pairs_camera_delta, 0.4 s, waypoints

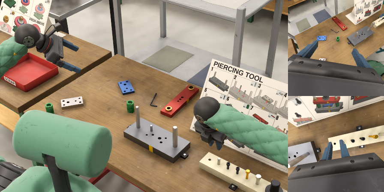R 254 172 1516, 25 61 75, 76 36 -54, 24. L -261 -143 1636, 74 34 58, 17 74 -65, 110. Camera 1149, -4 -81 -59

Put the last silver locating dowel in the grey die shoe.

R: position x=+14 y=+31 z=-5 rotation rx=-0.2 ry=+2.2 rz=+1.5 | L: position x=+0 y=+0 z=+1 rotation rx=-0.1 ry=+0.0 rz=+0.0
